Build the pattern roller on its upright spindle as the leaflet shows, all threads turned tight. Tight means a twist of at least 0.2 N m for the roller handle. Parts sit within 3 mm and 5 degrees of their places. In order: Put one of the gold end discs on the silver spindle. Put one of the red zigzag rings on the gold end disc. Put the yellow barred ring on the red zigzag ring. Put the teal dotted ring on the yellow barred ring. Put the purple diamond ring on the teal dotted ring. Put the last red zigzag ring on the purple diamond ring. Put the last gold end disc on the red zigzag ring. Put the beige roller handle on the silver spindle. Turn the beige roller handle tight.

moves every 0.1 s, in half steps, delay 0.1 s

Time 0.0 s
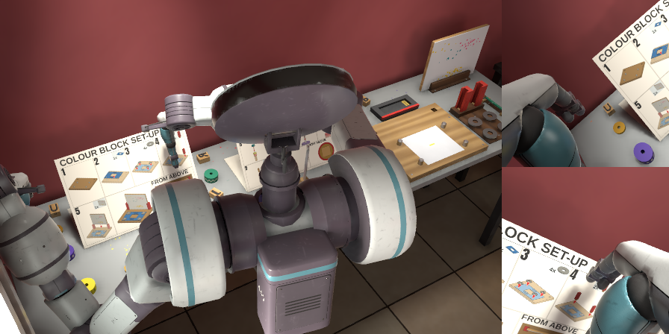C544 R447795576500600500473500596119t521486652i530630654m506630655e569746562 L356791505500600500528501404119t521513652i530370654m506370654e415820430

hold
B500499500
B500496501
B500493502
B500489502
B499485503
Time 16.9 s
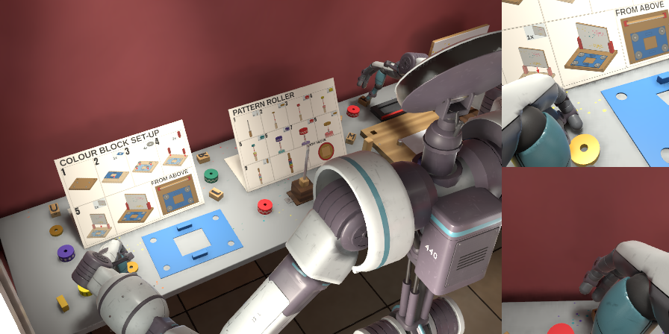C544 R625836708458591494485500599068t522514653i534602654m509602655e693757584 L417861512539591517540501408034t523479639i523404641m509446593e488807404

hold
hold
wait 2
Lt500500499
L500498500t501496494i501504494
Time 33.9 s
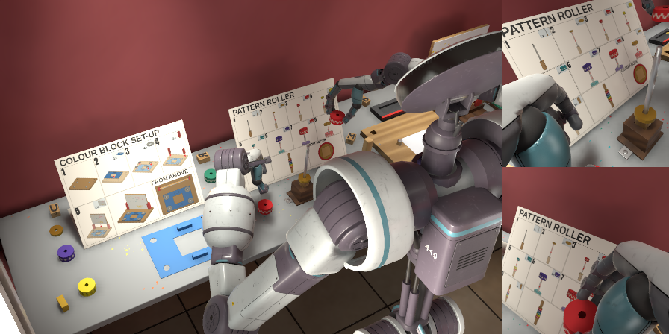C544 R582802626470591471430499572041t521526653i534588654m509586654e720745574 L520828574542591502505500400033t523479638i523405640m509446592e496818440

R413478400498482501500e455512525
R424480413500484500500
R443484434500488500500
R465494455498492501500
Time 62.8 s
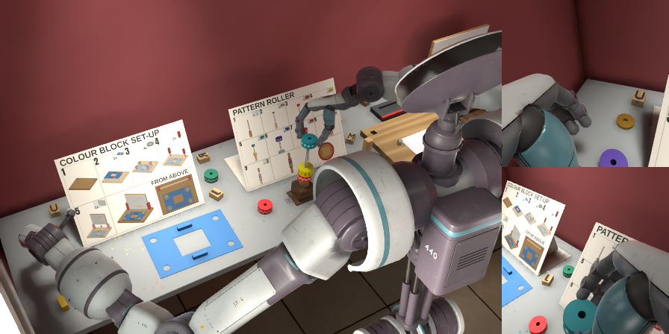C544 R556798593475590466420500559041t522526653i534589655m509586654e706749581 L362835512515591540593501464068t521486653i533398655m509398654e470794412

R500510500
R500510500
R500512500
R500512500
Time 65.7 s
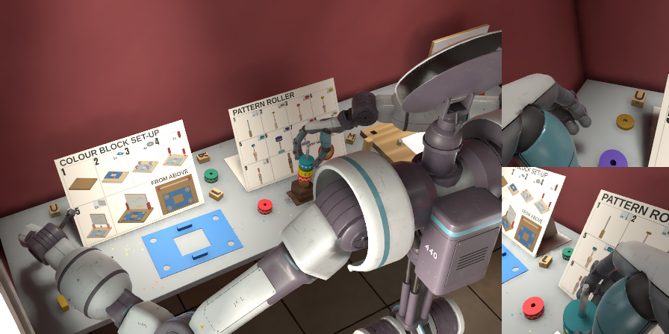C544 R556822593475591466419500559041t522526653i534589655m509586654e704758579 L362834512514591540593501464068t521486653i533398655m509398654e470794412

Rt500499500i501500500m500500499
Ri501500500m500500499
Ri500501500m500501500
Rt501500500i499501500
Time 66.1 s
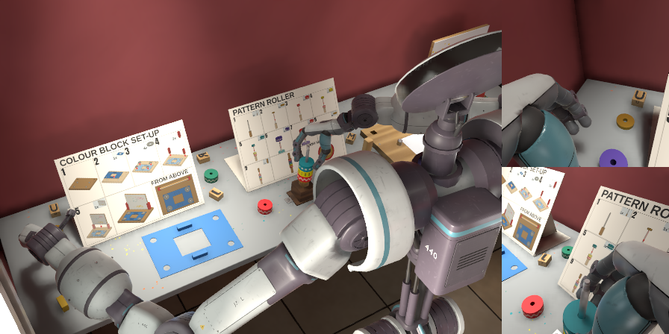C544 R556823593475591466420500560045t522523654i535590655m509587654e704759578 L362835512515591540593501464068t521486653i533398655m509398654e470794412

Rt500498499i500503499m500503500
Rt500494500i500507500m500510500
Rt500491500i500509500m500512500
Rt500494500
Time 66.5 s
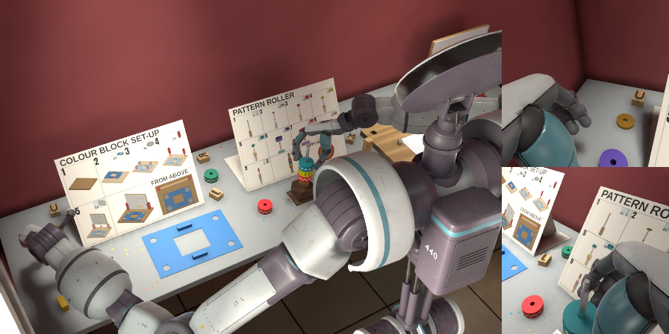C544 R556823593475591467420500560055t522520653i535595655m509594655e704759578 L362835512515591540593501464068t521486653i533398655m509398654e470794412

Rt500498500i499503500
hold
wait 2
R504492505 L500510506
R511484513 L502522512
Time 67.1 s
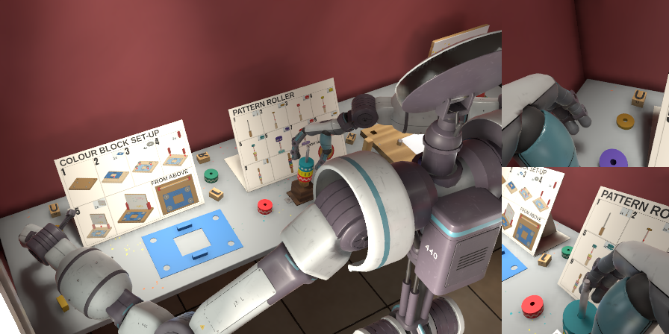C544 R556823593475591466420500560064t522516653i534600655m509600655e704759578 L362835512514591540593501464068t521486653i533398655m509398654e470794412

R519474526 L503540522
R525468532 L505552528
R534464542 L507556529
R543466549502502499500 L506550525
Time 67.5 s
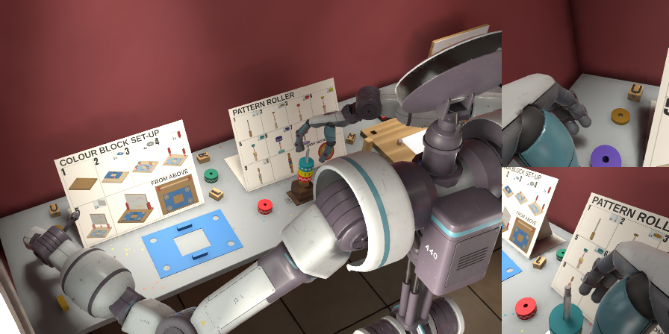C544 R561817598475591467420500560064t522516653i534600655m509600655e706755578 L363844517515591540593501463068t521486653i533398655m509398654e471796416

R556484556505506496500 L507544521
R567504558510510491500e536474488 L508542518t500498500i500502500m500502500
R568514556510512491500e534478487 L507536515t500495500i500505500m500505500
R558512551510510493500 L506526513500500500500i500502500m500502500
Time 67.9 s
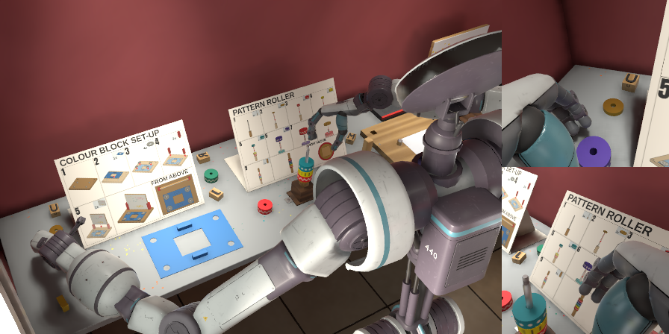C544 R571815608476593471422500563064t522516653i534600655m509600655e713750577 L364852521515591540593501463067t521486653i533399655m509398654e472799421

R543510537506506494500 L504514507t500499500
R526508523505504494500 Lt500498500i500503500m500503500
R512502511 Lt500496500i500505500m500505500
Li500505500m500505500
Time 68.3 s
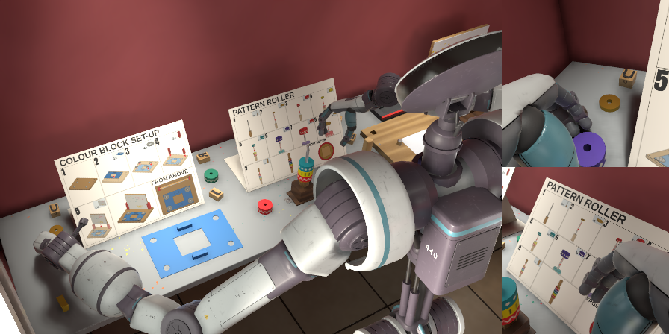C544 R580817617479595477426500567064t522516653i534600655m509600655e718748575 L365855522515591540593501463059t522482653i533403655m509402654e473800423

Lt500496500i500506500m500505500
R500500500 Lt500496500i500506500m500505500
Lt500496500i500506500m500505500
Lt500496500i500506500m500505500
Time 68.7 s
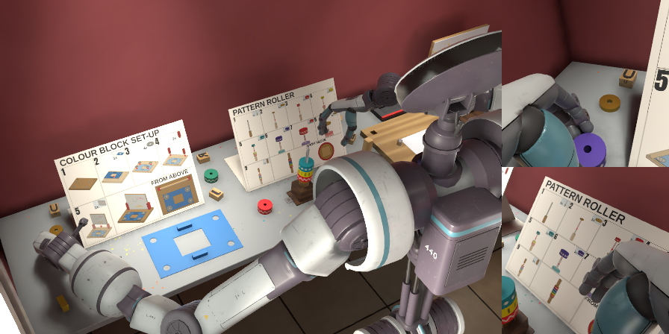C544 R581817617479595477426500567064t522516653i534600655m509600655e718748574 L365855522515591540593501464047t522477653i533410655m509409654e473800423

Lt500501500i500501500m500505500
Lm500505500
Lt500497499i500503499m500500499
Lt500488499i500507499m500502499
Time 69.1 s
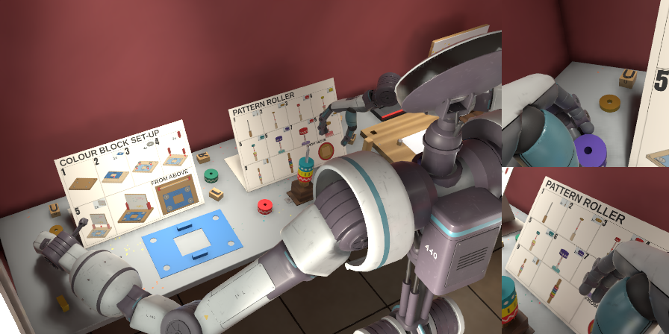C544 R581817617479595477426500567064t522516653i534600655m509600655e718747574 L365855522515591540593501464045t522478653i534412655m509414655e473800423

Lt501482497i499509498m500505498
Lt501480496i499510498m500508498
Li498511498
L500498500i498512498m499508498
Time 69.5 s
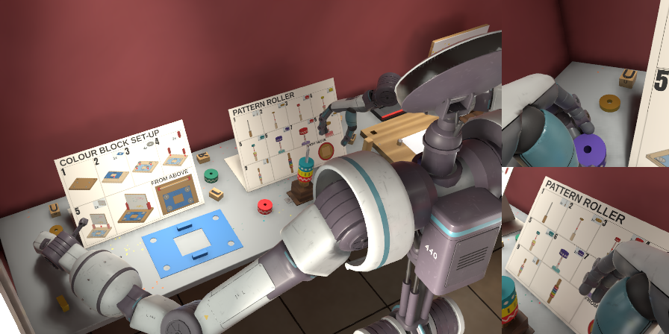C544 R581817617479595477426500567064t522516653i534600655m509600655e718748574 L365855522515591540593501464041t521474653i534412655m509413654e473800423

L500484500t502482497
L500464500i499512497
L506440500
L521430502500504500500
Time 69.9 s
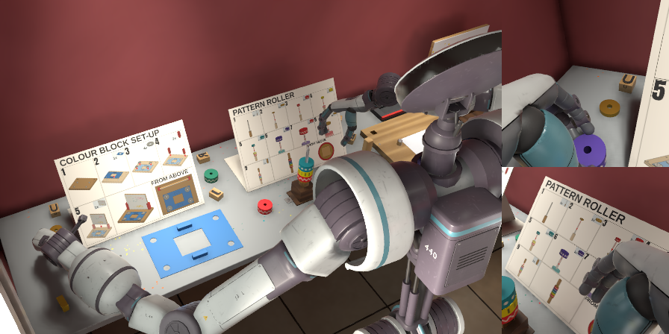C544 R580817617479595477426500567064t522516653i534600655m509600655e718748575 L365850522515591540593501464041t521475653i534413655m508414654e473799422

L554434504500510500500
L585446509499516498500
L611464513499520498500
L623470517501522497500
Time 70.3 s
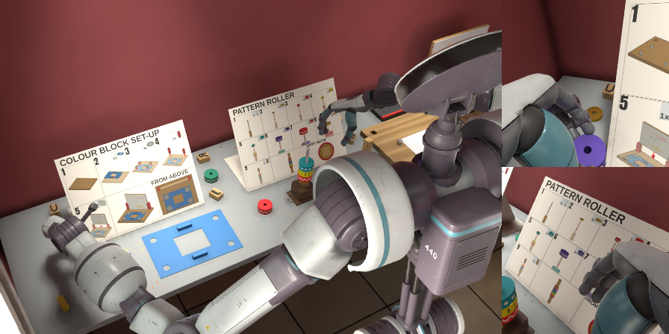C544 R580817617479595477426500567064t522516653i534600655m509600655e718748574 L378838524517591538590501457041t521475653i534413655m508414654e474799414

L631476517501524497500
R500500500 L630474519499524498500
L631474523499524498500
L631470528501524497500
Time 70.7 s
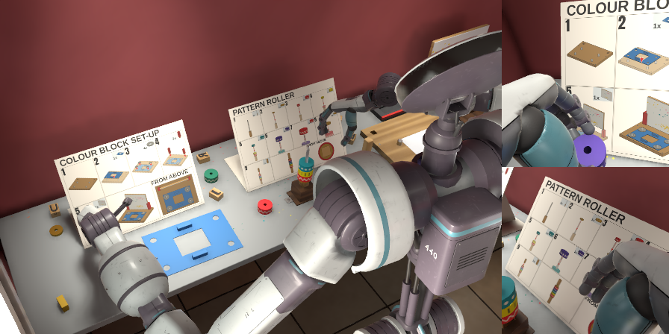C544 R581817617479595477426500567064t522516653i534600655m509600655e718748575 L405832528522591535582501443041t521475653i534413655m508414654e482802404

L628468533501526497500t503481497
L625466538501526497500
L623464545499526498500
L621462550499528496500
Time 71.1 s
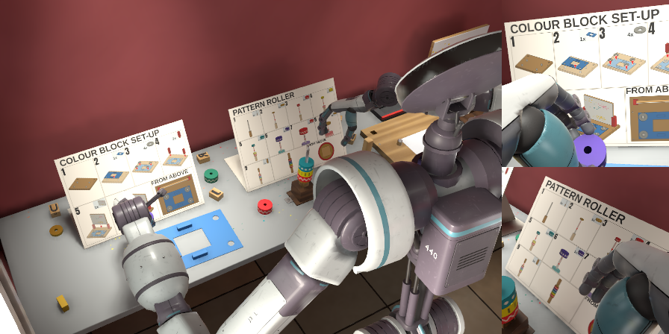C544 R581817617479595477426500567064t522516653i534600655m509600655e718748574 L428827533527591531573502432041t521475653i534413655m508414654e485803400

L619460557499530496500
L616458560501530497500
L613454565501530497500
L612452567501528497500
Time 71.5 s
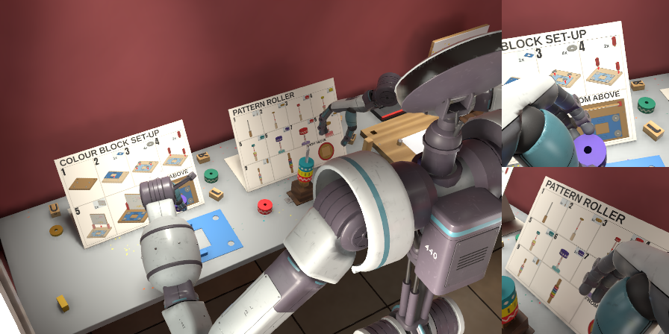C544 R581817617479595477426500567064t522516653i534600655m509600655e718748574 L453819544533591525558501419041t521475654i534413655m508414654e483803404

L612452569499528498500
L612456569499528498500e484508583
L614456569501530497500e491510589
L615460566501530497500e496510592
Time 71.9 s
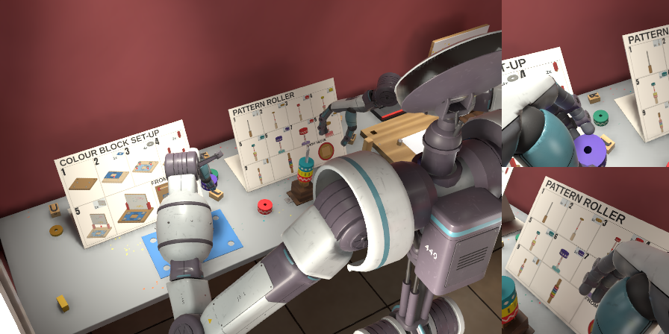C544 R580817617479595477426500567064t522516653i534600655m509600655e718748575 L478809559538591516539500408041t521475654i534413655m508414654e478803418

L617460564502528499500e501506594
L620464560500526500500e508510598
L623468557500524500500
L625472557499522498500
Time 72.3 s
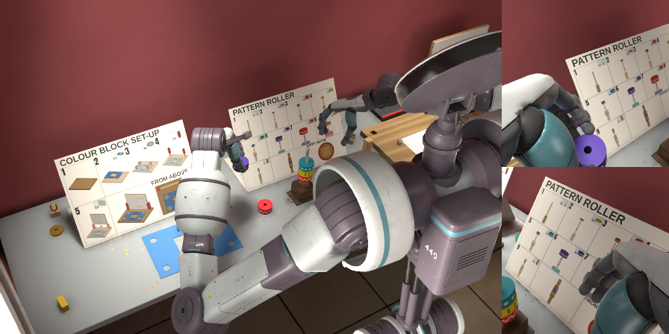C544 R580817617479595477426500567064t522516653i534600655m509600655e718747575 L503801572540591509521500402041t521475654i534413655m508414654e478805438

L624472555501522497500
L625476550502522499500
L626480548502522499500
L626480546500522500500
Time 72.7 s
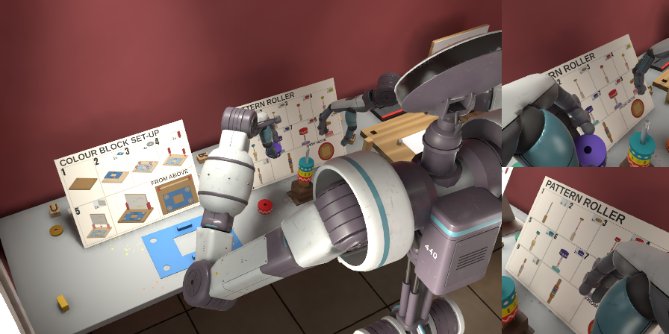C544 R580817617479595477426500567064t522516653i534600655m509600655e718748575 L528796582541591502505500400041t521475654i534413655m508414654e483807458

L615484543499522498500e549504587
L598492538499518498500
L567508525501512497500
L535518512502506499500
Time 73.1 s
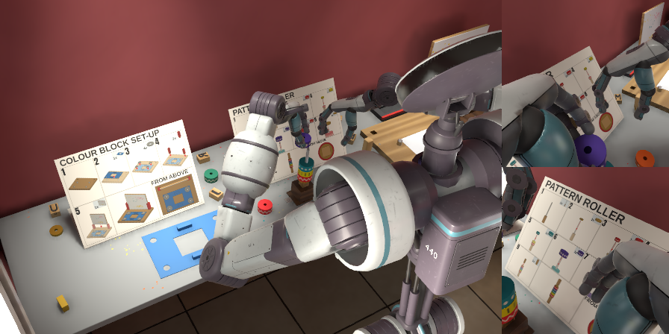C544 R581817617479595477426500567064t522516653i534600655m509600655e718747574 L551794591541591496491499400041t521475654i534413655m508414654e492808476

L511516503
hold
hold
hold
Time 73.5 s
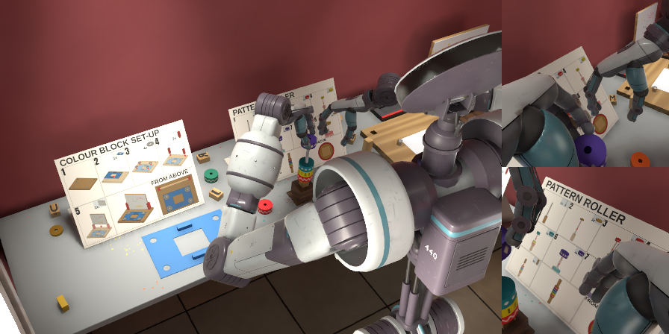C544 R580817617479595477426500567064t522516653i534600655m509600655e718747574 L553796592541591496489500401041t522475654i534413655m508414654e494809478

hold
L500504500
L499506498
L499508498
